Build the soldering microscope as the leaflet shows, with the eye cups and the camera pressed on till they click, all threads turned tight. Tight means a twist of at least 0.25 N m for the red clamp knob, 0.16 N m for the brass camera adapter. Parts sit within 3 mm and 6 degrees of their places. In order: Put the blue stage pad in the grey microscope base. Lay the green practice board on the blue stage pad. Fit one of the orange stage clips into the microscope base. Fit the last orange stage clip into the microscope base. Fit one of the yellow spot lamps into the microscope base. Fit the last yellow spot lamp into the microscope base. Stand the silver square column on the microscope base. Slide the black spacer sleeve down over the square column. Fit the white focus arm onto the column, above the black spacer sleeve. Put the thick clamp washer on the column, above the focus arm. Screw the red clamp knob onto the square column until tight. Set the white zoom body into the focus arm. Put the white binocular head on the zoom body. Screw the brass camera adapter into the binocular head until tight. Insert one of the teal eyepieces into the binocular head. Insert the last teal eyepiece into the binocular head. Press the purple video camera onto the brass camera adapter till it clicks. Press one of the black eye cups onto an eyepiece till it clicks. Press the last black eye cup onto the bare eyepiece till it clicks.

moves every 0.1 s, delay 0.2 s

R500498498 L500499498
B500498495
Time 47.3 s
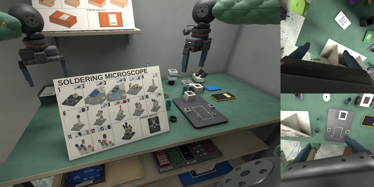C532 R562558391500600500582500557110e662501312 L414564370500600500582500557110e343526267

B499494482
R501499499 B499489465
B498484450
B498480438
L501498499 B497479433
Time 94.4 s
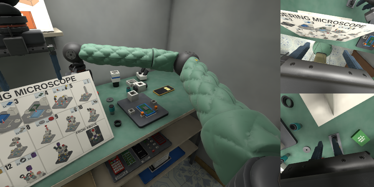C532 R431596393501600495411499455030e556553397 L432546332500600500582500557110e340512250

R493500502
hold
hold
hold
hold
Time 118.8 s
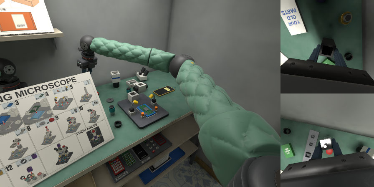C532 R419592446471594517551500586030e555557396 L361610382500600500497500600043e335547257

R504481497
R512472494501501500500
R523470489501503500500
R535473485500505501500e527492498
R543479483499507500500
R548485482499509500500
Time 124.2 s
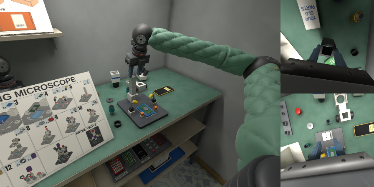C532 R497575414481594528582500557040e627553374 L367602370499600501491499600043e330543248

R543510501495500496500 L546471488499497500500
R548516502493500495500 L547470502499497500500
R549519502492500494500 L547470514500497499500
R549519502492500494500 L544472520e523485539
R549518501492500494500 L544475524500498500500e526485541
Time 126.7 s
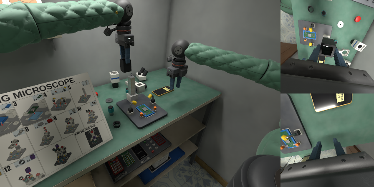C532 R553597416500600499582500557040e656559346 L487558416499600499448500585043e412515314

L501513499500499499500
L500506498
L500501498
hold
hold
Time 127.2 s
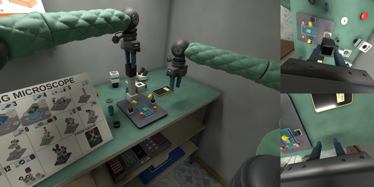C532 R553597416500600499582500557040e656559346 L492566418500600500444500583043e415519316

hold
hold
R499499499 L499498498
L499497498
R499498499 L499497498
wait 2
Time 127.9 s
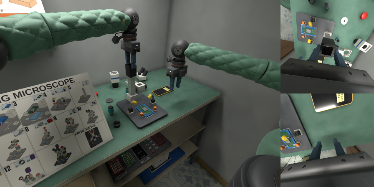C532 R553597416500600499582500557040e656559346 L492566418500600500444500583043e415519316

hold
L500499498501499500500
L500501498
L500502498
L500503499
L500503499
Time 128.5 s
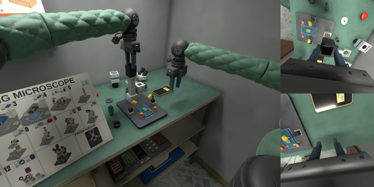C532 R553597416500600499582500557040e656559346 L492566418500600500443500582043e414519316

L500503498
L499503498
L499503498
hold
L500500498
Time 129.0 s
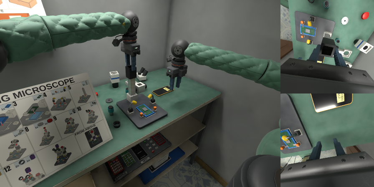C532 R553597416500600499582500557040e656559346 L491569418500600500443500582043e414520316

hold
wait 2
L500504498
L500511498
L499519499
L499523499e506515506
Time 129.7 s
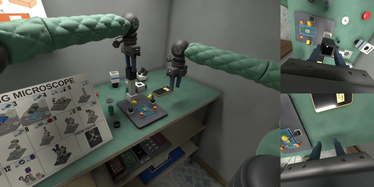C532 R553597416500600499582500557040e656559347 L492571418500600500443500582043e414521316

L499527499
L500528498
L500527498
L500523498
L499519498
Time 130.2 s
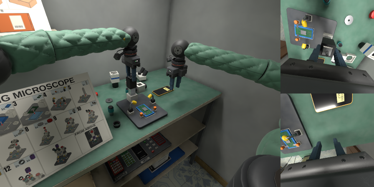C532 R553597416500600499582500557040e656559346 L492585418500600500443500582043e412527317

L499515498
L500510499
L500506498500500500511
L500502498
hold
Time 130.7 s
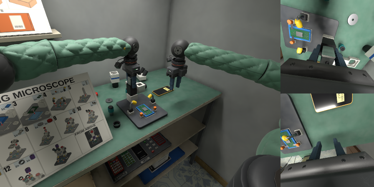C532 R553597416500600499582500557040e656559346 L492594418500600500443500582043e411532318

hold
L500497499
L500490499
R498498499 L500480498
R493499502500502500500 L499466498
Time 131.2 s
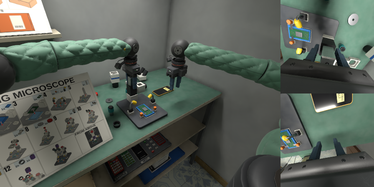C532 R553597416500600499582500557040e656559346 L492595418500600500443500582054e411533319

R487499507500504500537 L499457498
R479500514500512500500 L499454498501501500500
R473501519500521500500 L497458496500504500500
R469502522501529500500 L485467492500509500500
R467502523501534499500e468499530 L473478486500513500489
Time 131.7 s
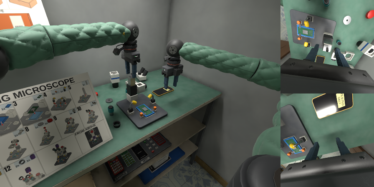C532 R547598420500600499587501550057e651559352 L492578418500600501444499583054e412524317

R465501523500536499500e466498530 L460487480500515500500
R465500523501536500500e466499529 L453494477500515500500
R466501523501536500500e466501527 L451500476500514500500
R466501524501537500500e465500526 L450502475500513500500
R466502524501537500500 L451505475499512500500
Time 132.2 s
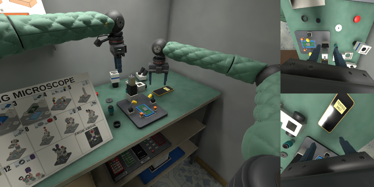C532 R529599434501600499599499486077e636559366 L474568409500600501466499594043e398520310

R469501522501534500500 L455505476499511501500
R480500513501522500500 L472502483500507501500
R493499504 L490500492500503500500
R501498499
hold
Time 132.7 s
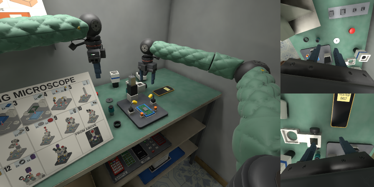C532 R515601444501600500578499437077e622558377 L454570399500600501483499599043e377522298

L499499499
hold
R499498498500500500500 L498499499
L499499499
hold
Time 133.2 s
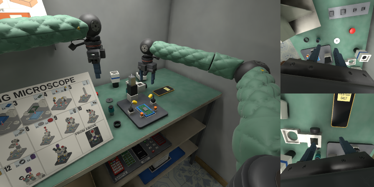C532 R515601444501600500578500438077e621558377 L454570399500600501483499599043e376522298

hold
hold
hold
R487499508500512500500 L480502487500503500500e488504493
R476501516500524500500 L460506476500507500500
R471505517500523500500 L449508471500508500500
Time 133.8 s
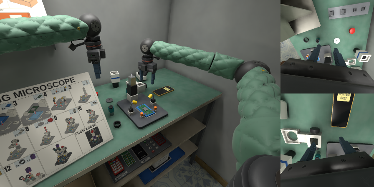C532 R515601444500600500578500437077e621558377 L454570400500600501483499599043e376522298

R476508515501515500500 L452510470500508500500
R488509509501507500500 L457510470500507500500
R496508503 L458510469500507500500
R500505500 L457511468499506500500e469514470
L457512468499505500500e472512470
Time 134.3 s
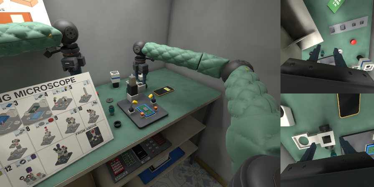C532 R504605452501600500555500417077e611560383 L432576386500600501496499600043e358526282

L455513468500505500500e473513469
L455513469500505500500e473514466
L456512469500506500500
L456512470500507500500
R501498499 L456514472499508500500
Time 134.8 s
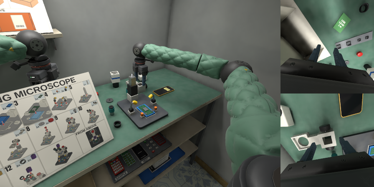C532 R504607453500600500555500417077e610560384 L408583370500600501507499600043e340531262

L454517475499510500500
L454520481500512500500e485516473
L453522487500515501500
L453523497500517501500
L453522508500518500500
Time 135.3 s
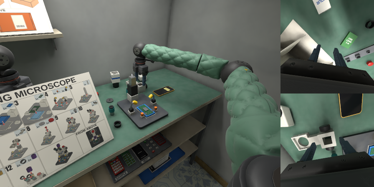C532 R504607453500600500555500417077e610560384 L384592357500600501523499597043e328539243

L453518520500518500500
L457513528500517500500
L460508533500515501500
L461506536501515501500e513507533
L463505537501514501500
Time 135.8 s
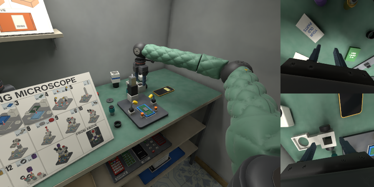C532 R504607453500600500555500417077e611560384 L360603364501600500553500585043e327547241

L465504536501513501500
L469503532500511500500
Re492499503 L476502526501509500500
L484500518501507501500
L490499511501505501500
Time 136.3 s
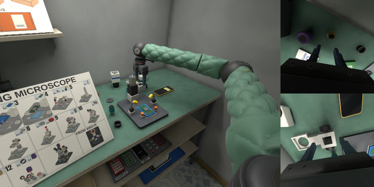C532 R505606453500600500555500417077e611560383 L341607382501600499572500570043e333549255

L495498505
hold
hold
hold
hold
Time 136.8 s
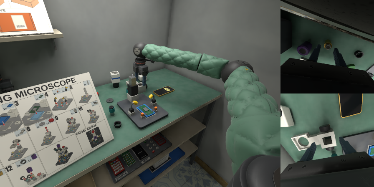C532 R505607453500600500555500417077e611560383 L335608388500600500577500564043e336550260

hold
L501498499
L502498499
L502498499
R501498498
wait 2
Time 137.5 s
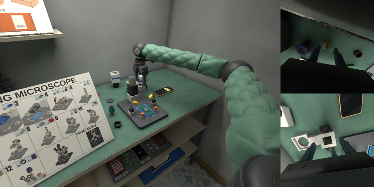C532 R505607453500600500555500417077e611560383 L336608388500600500577500564043e336550260

R499504498
R499510498500500501500
R499513498
R500512499
R500509499
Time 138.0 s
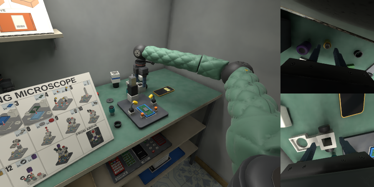C532 R505610453500600500555500417077e611561383 L336608388500600500577500564043e336550260

R500506499
R499502498
hold
hold
R500498499500500500470
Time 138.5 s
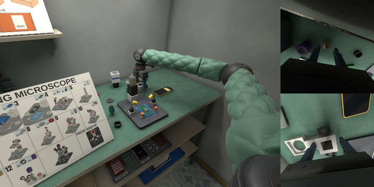C532 R505615453499600500555500417077e612563383 L336608388500600500577500564043e336550260

hold
hold
hold
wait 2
R500489499
R500479499501499500500
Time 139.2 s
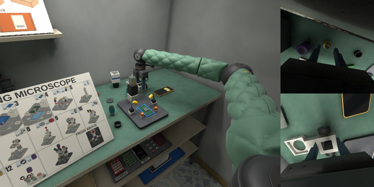C532 R505615453499600500555500417055e612563383 L336608388500600500577500564043e336550260

R499463499501496500500e491489504 Le505505508
R500451498501490500500e491486504
R499440498501479501500e489485505
R500438498501469500500e486484506
R500443499501464500500e487484505
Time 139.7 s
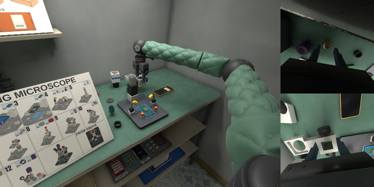C532 R505599452500600500564500423055e611558383 L336607388500600500577500564043e336550260

R499446499500463500500e484485506
R499446498500462500500e485485505
R499447497501462500500e483485506
R499447495501462501500e483486506
R498446493501462501500e482484506
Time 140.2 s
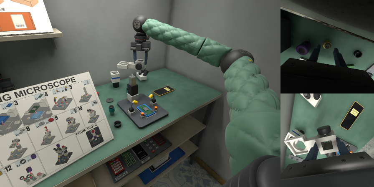C532 R505571452500600500598500481055e607549384 L336607388500600500577500564043e336550260

R497448490501462500500e481484506
R495448486501462500500e483484504
R493450481500461500500e484484503
R492453477500462500500e485480502
R491458472500463500500e489474499
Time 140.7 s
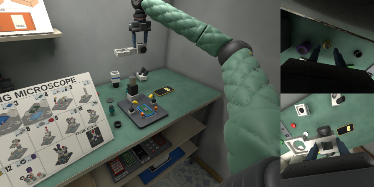C532 R503544448500600501587500549055e603540385 L336607388500600500577500564043e336550260

R490463467500464500500e494473496
R488470462500464500500e495478496
R487481462500468500500e495486498
R488495465499471500500e499489497
R490507471499473500500e504486494
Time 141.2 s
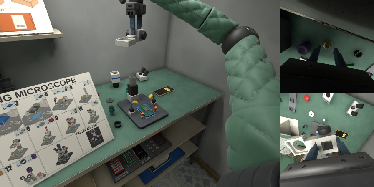C532 R498527432500600501537499593055e601527383 L336607388500600500577500564043e336550260

R493520477499472500500e507494495
R494530481499470500500e505507500
R496541487499467500500e504519504
R497547491499465500500e504524505
R499550495499469500500e504525505
